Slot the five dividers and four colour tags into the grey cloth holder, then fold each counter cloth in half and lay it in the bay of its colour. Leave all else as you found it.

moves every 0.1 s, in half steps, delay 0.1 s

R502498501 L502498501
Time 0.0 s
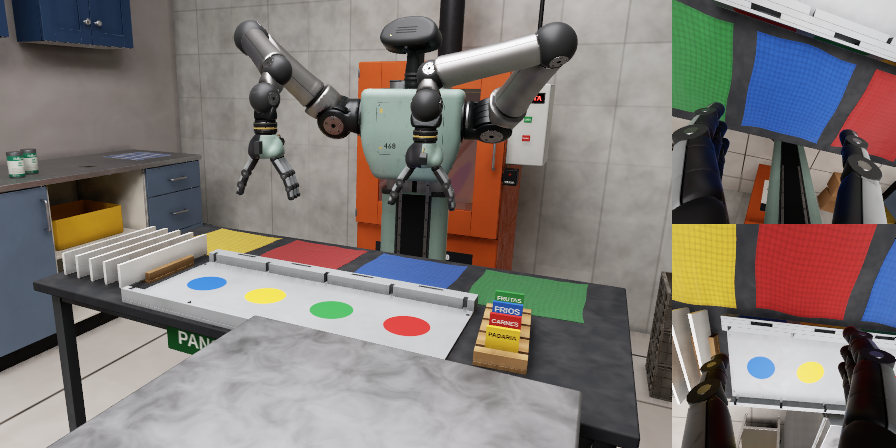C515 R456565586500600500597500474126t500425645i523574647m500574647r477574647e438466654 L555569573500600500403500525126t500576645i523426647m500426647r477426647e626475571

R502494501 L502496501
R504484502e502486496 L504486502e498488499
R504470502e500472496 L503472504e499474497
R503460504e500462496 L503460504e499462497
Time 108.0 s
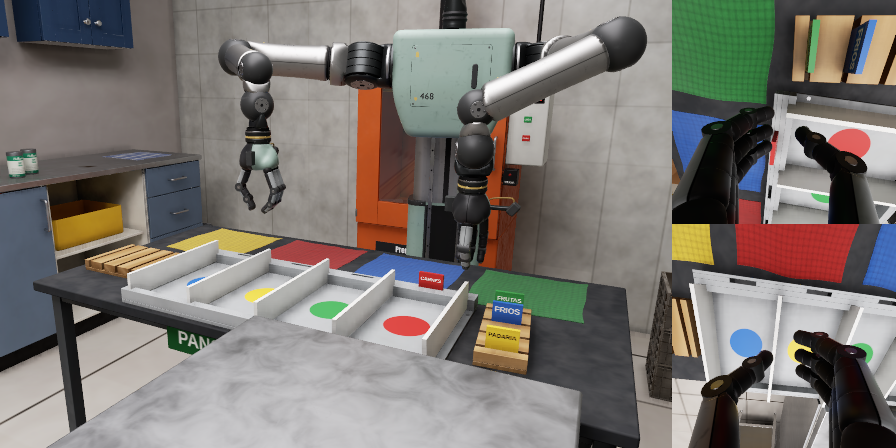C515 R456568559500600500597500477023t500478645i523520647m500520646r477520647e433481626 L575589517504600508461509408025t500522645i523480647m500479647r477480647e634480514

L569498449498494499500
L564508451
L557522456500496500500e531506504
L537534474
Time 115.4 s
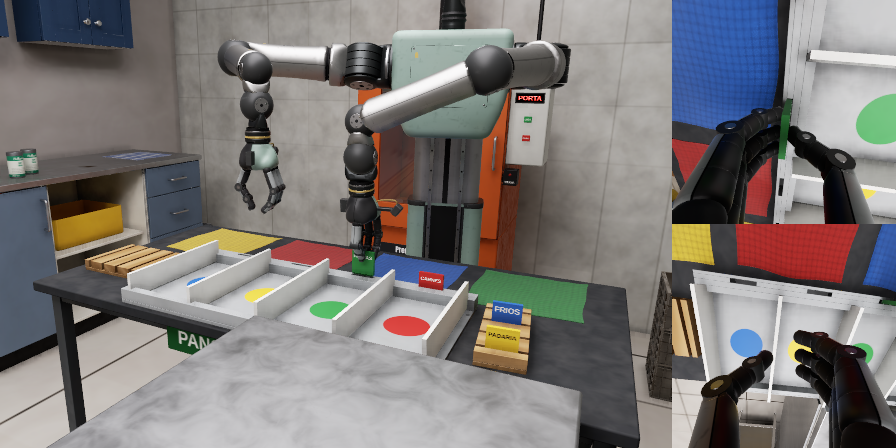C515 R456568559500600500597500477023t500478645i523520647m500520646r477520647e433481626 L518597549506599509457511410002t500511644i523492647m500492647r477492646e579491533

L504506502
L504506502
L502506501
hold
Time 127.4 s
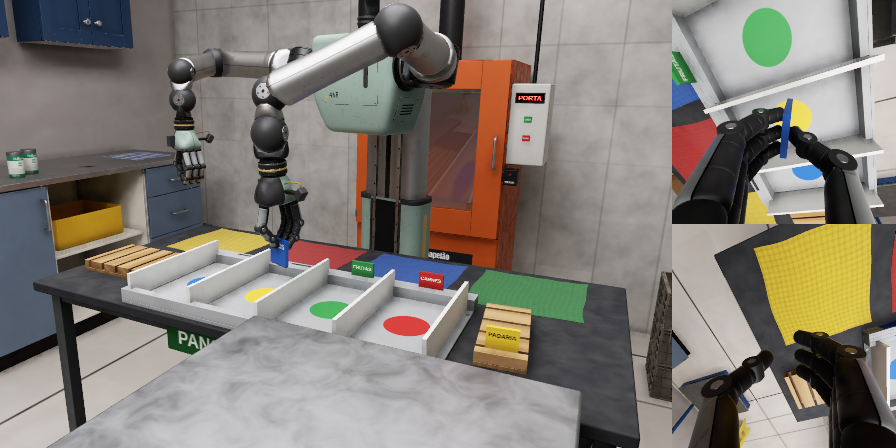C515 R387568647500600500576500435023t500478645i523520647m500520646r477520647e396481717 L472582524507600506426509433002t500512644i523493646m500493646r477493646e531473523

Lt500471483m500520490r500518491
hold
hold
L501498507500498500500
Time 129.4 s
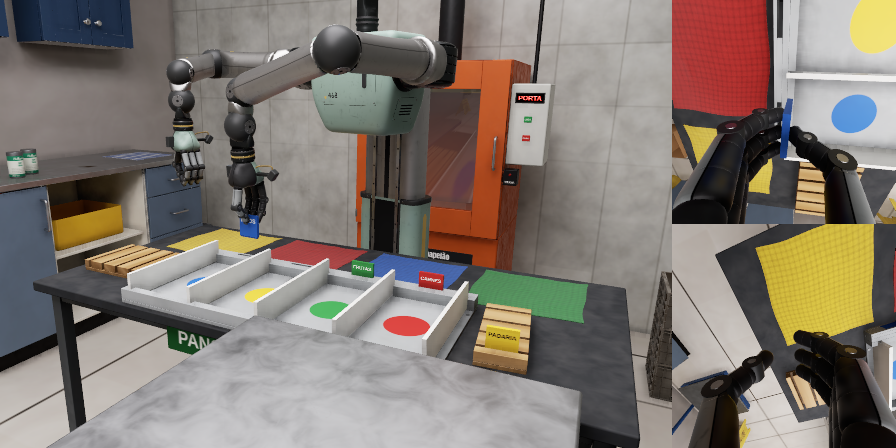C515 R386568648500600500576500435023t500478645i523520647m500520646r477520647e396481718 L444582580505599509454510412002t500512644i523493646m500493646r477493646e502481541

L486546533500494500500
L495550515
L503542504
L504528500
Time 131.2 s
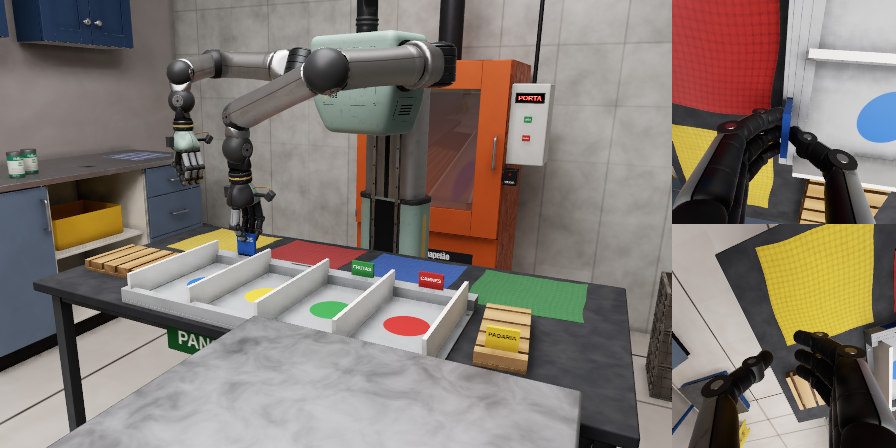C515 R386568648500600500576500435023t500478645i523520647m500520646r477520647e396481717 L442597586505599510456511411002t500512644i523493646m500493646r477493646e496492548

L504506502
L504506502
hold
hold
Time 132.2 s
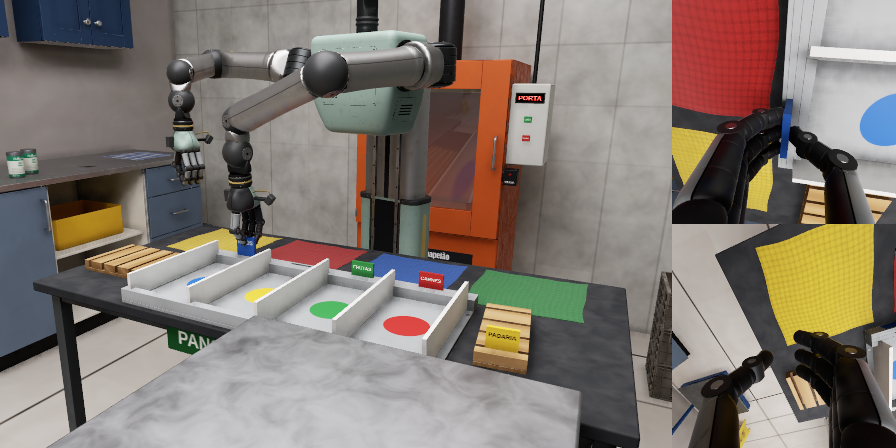C515 R386568648500600500576500435023t500478645i523520647m500520646r477520647e396481718 L442600586505599510456511411002t500512644i523493646m500493646r477493646e496494548

L504510502
L503508499
L503508499
L502508501
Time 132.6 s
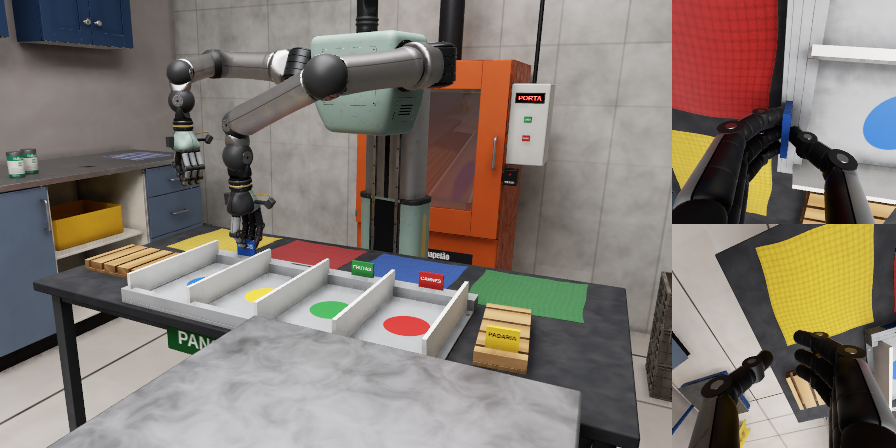C515 R386568648500600500576500435023t500478645i523520647m500520646r477520647e396481717 L442602586505599510456511411002t500512644i523493646m500493646r477493646e496495549

L502508501
L503508499
L504508500
hold
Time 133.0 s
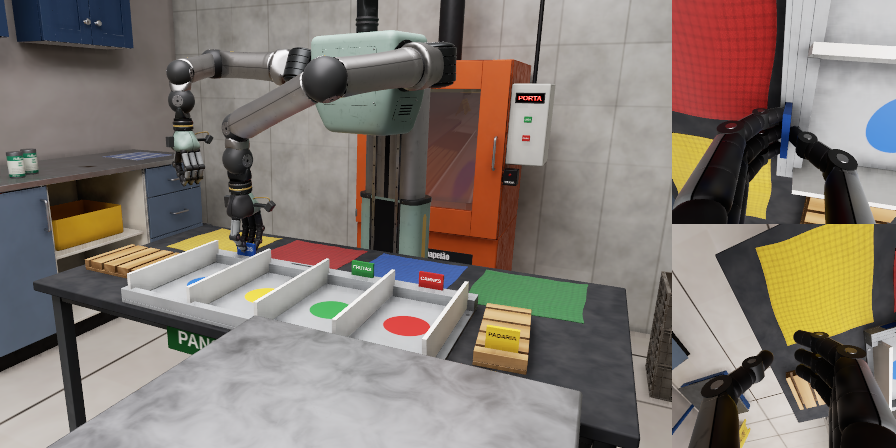C515 R386568648500600500576500435023t500478645i523520647m500520646r477520647e396481717 L442604586505599510456511411001t500512644i523493646m500493646r477493646e496496549

hold
L503506499
hold
hold
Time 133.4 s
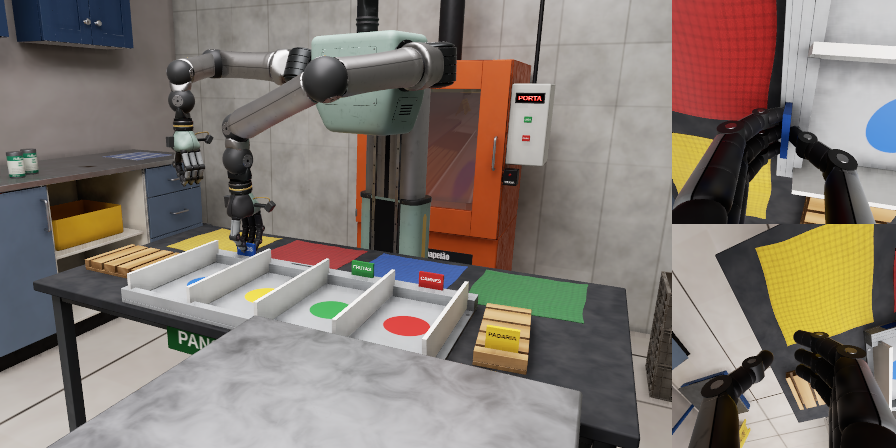C515 R386568648500600500576500435023t500478645i523520647m500520646r477520647e396481717 L442604586505599510456511411001t500512644i523493646m500493646r477493646e496496549

L504502500t500485494i500509496m500511495r500510496
L504500500t500499500i500501500m500501500r500501500
Lt500501500i500499500m500499500r500499500
hold
Lt500500499i500499499m500500499r500499499
Lt500501500m500499500
Lt500504500i500495500m500495500r500495500
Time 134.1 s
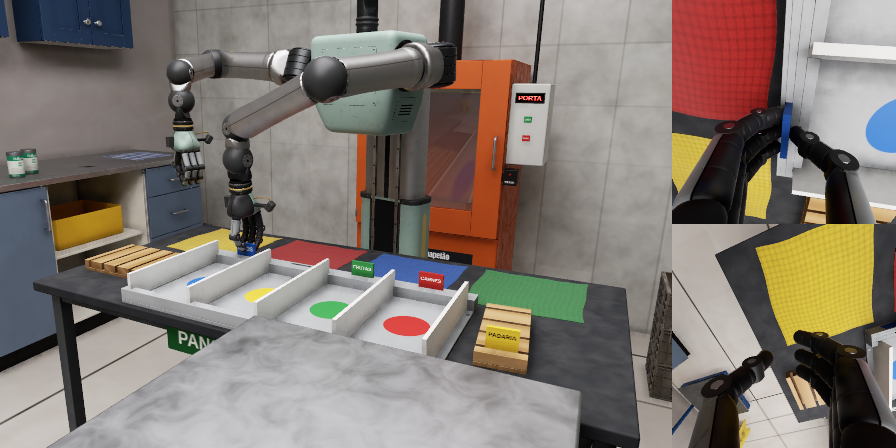C515 R386568648500600500576500435023t500478645i523520647m500520646r477520647e396481717 L442604586505599510456511411006t500515644i523491646m500491646r477491646e496496549

L502498501t500510500i500489500m500487500r500488500
Li500490501m500489500r500490500
Lt500505500m500494500
Lt500501500
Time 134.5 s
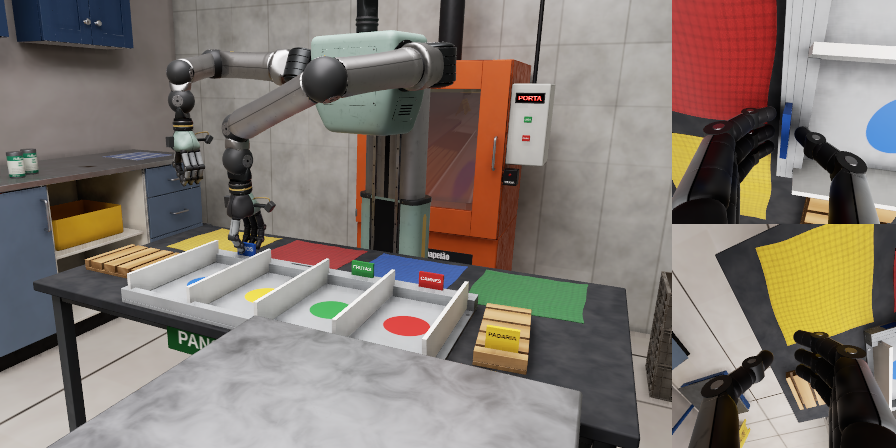C515 R386568648500600500576500435023t500478645i523520647m500520646r477520647e396481717 L442604586505599510456511411024t500523644i523481646m500481647r477481646e496496549

Lt500499500
L504494500
L504484500
L503474499
L503466499e496472500
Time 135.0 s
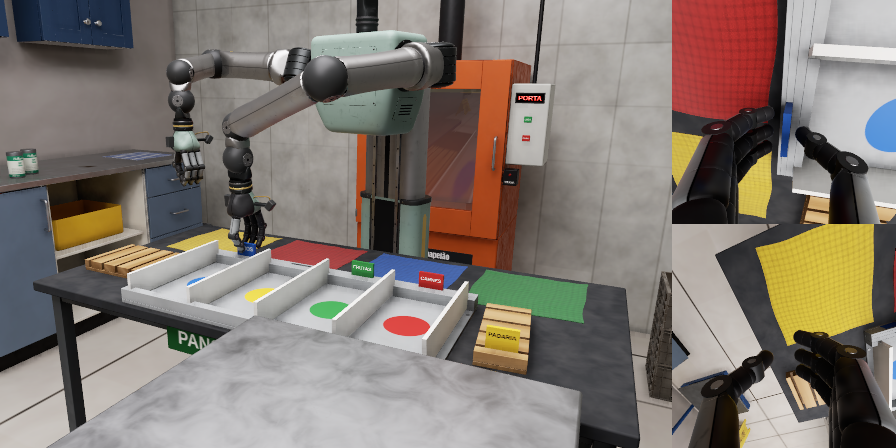C515 R386568648500600500576500435023t500478645i523520647m500520646r477520647e396481718 L442602586505599510456511411025t500522645i523480647m500480647r477480646e496496549

L505454498e500464496
L512440493e508464484
L527444480
L547466458501498498500
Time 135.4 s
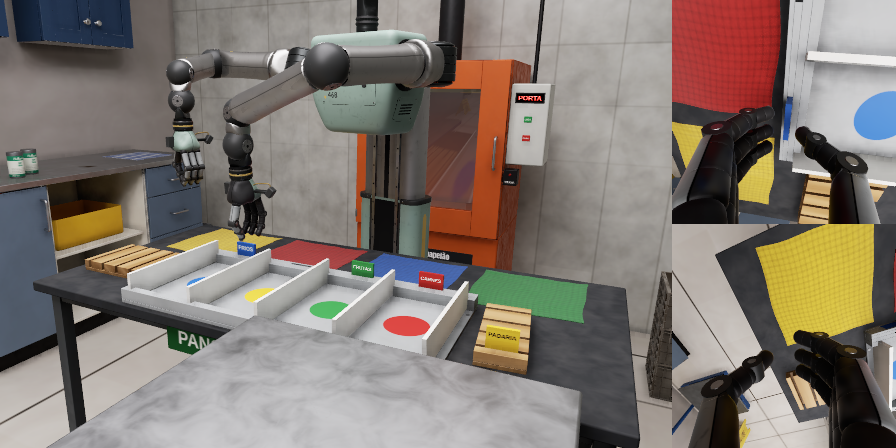C515 R386568648500600500576500435023t500478645i523520647m500520646r477520647e396481717 L442593586504599510456511411025t500522645i523480647m500480647r477480646e497489546

L561486443
L568496437500498500500
L568498437
L567500439
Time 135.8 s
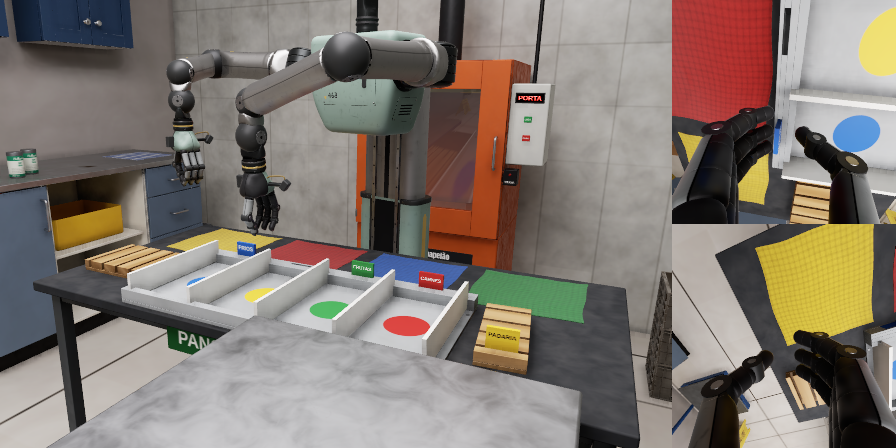C515 R386568648500600500576500435023t500478645i523520647m500520646r477520647e396481717 L454588575505599510457511410025t500522645i523480647m500480647r477480646e509485535

L566500441e562488459
L567498439498498499500
L565498438
L567500439
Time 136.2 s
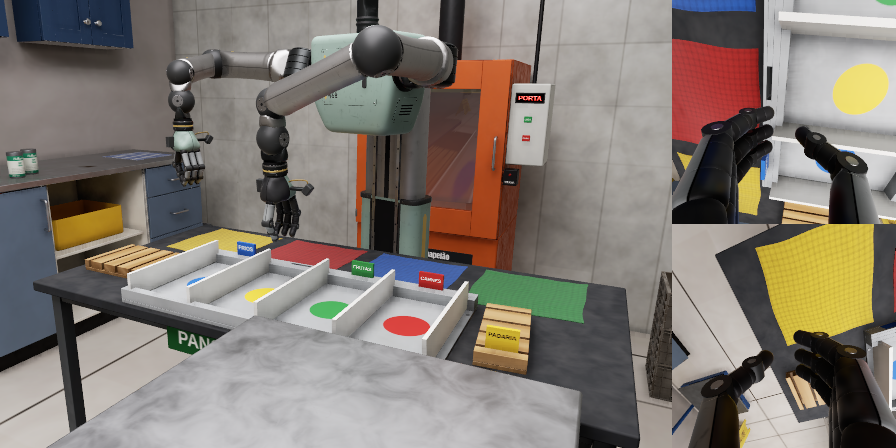C515 R386568648500600500576500435023t500478645i523520647m500520646r477520647e396481718 L469588561504599509458510410025t500522645i523480647m500480647r477480646e524483525

L567500439500498500500
L565498438
L567498439e572488479
L567500439e567490486
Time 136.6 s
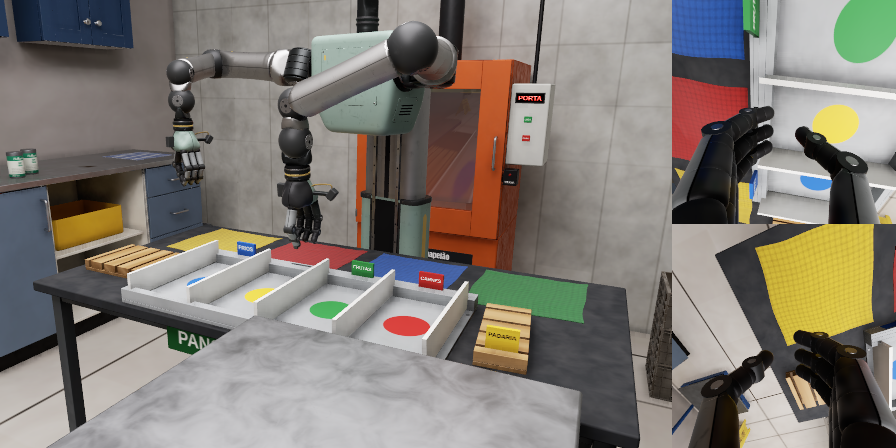C515 R386568648500600500576500435023t500478645i523520647m500520646r477520647e396481718 L483588548504599509459510409025t500522645i523480647m500480647r477480646e541482519

L568500437500498500500e570494489
L568500437e571496492
L567500439500498500500e567494495
L565498438
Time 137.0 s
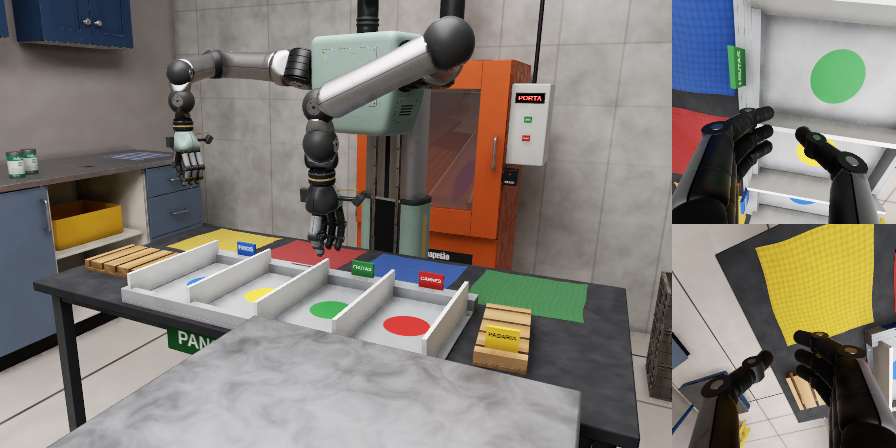C515 R386568648500600500576500435023t500478645i523520647m500520646r477520647e396481718 L498588535504599510460510409025t500522645i523480647m500480647r477480646e557480516

L568500437498498499500
L567500439
L567498439
L567498439
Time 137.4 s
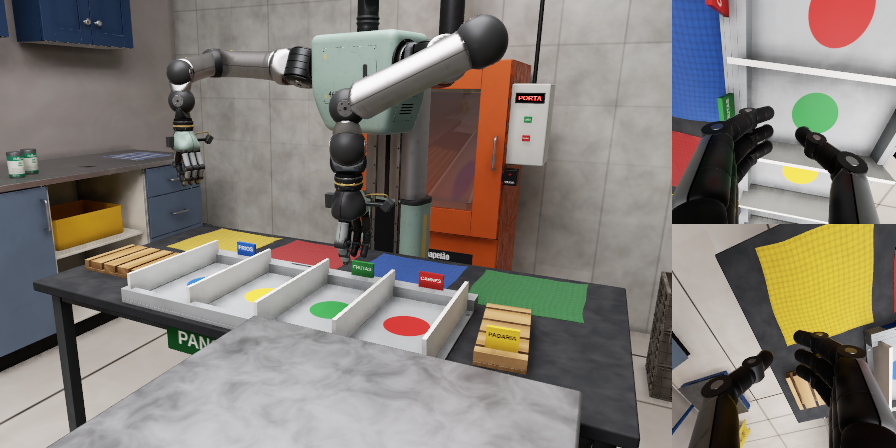C515 R386568648500600500576500435023t500478645i523520647m500520646r477520647e396481718 L514588520504599509461510408025t500522645i523480647m500480647r477480646e576479517

L566498437500498500500
L565500438
L565500440498498499500
L565498440
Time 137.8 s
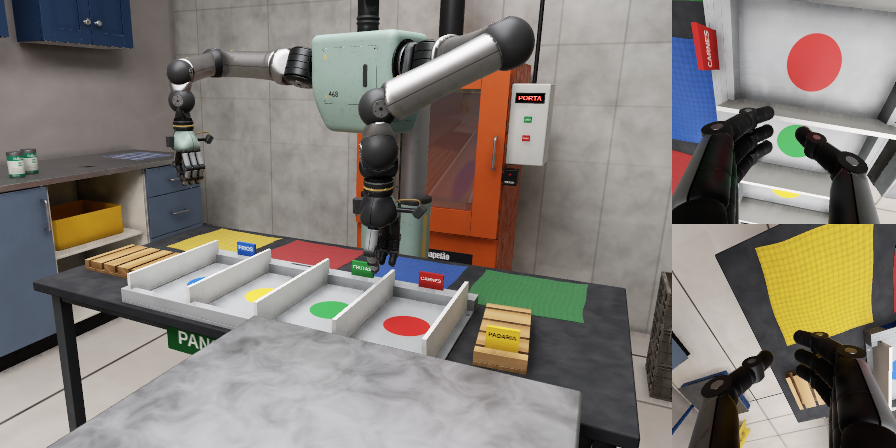C515 R386568648500600500576500435023t500478645i523520647m500520646r477520647e396481718 L527588508504599510462511408025t500522645i523480647m500480647r477480646e585480518

L565498438
L567498439499498502500
L567500439
L567500439498498499500
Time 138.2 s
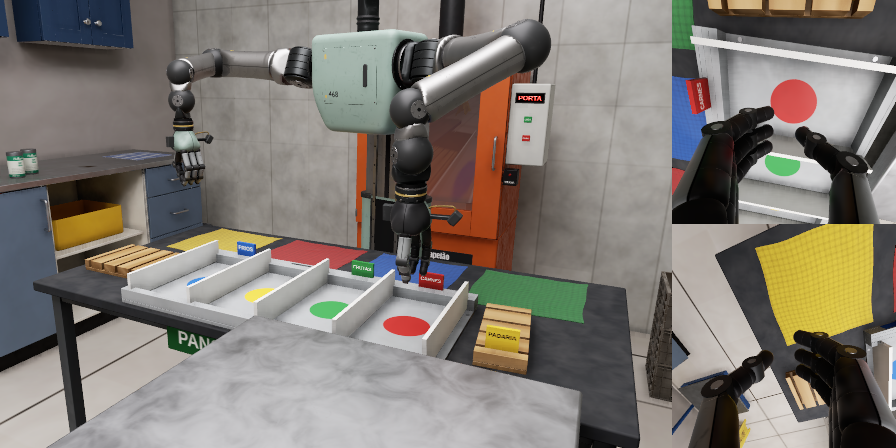C515 R386568648500600500576500435023t500478645i523520647m500520646r477520647e396481718 L541588495504599509463510408025t500522645i523480647m500480647r477480646e593481521

L565498440
L564498442
L565498438
L565500438498498499500
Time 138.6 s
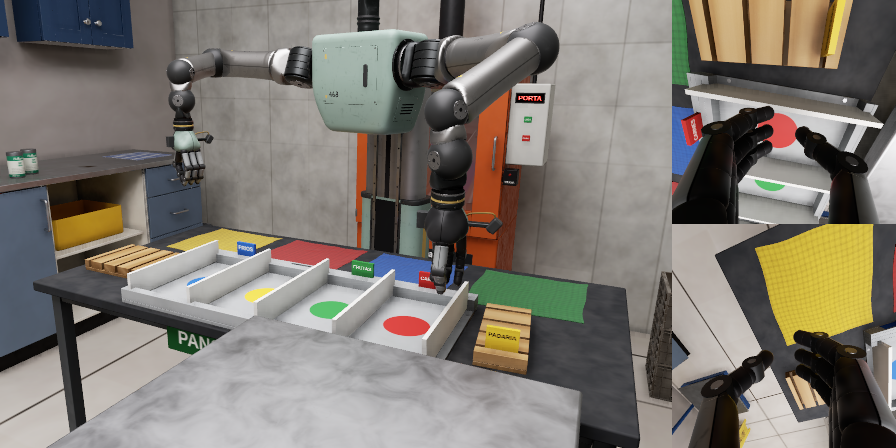C515 R386568647500600500576500435023t500478645i523520647m500520646r477520647e396481718 L556588481504600509464510407025t500522645i523480647m500480647r477480646e597482522

L565500440e489512495
L566498441e483516494
L558504448500498500500e475514488
L545518457e469518490
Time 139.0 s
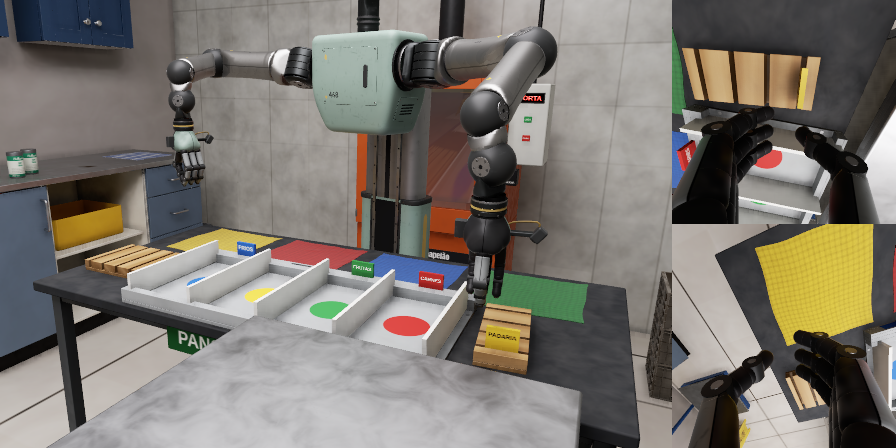C515 R387568647500600500576500435023t500478645i523520647m500520646r477520647e396481718 L570589468504600509465510407025t500522645i523480647m500480647r477480646e595484521

Re497496496 L526526473e471528491
L511526490
L504522502
hold
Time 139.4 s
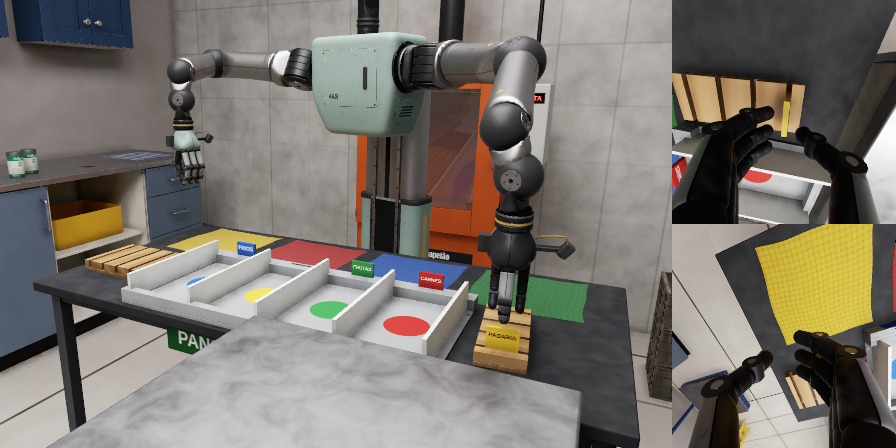C515 R386568647500600500576500435023t500478645i523520647m500520646r477520647e396481718 L577593461504599509465510407025t500522645i523480647m500480647r477480646e590488520

hold
hold
hold
hold
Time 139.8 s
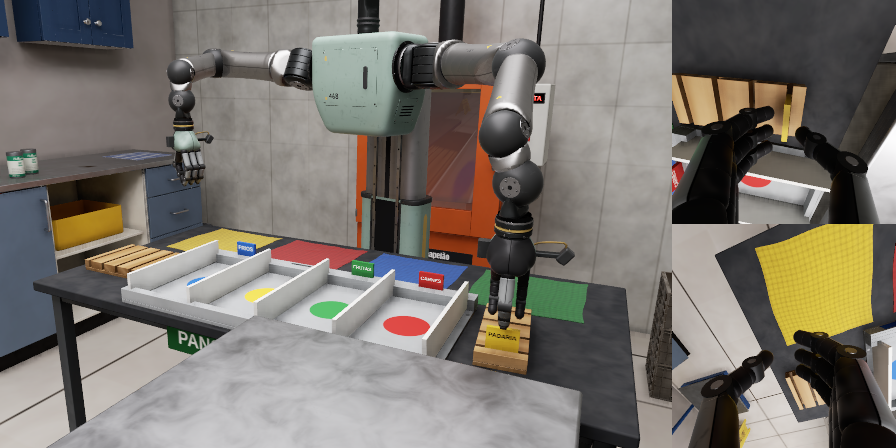C515 R387568647500600500576500435023t500478645i523520647m500520646r477520647e396481718 L577595462504600509465510407025t500522645i523480647m500480647r477480646e590489520

hold
hold
L498498504
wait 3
L501504503
L501512503
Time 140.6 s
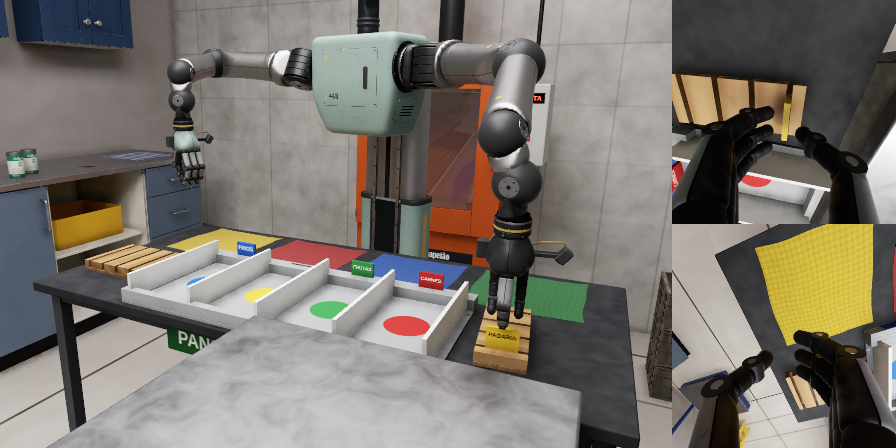C515 R387568647500600500576500435023t500478645i523520647m500520646r477520647e396481718 L577595462504600509465510407025t500522645i523480647m500480647r477480646e590489520

L501516503
L501520503497500501500
L501520503
L500520504
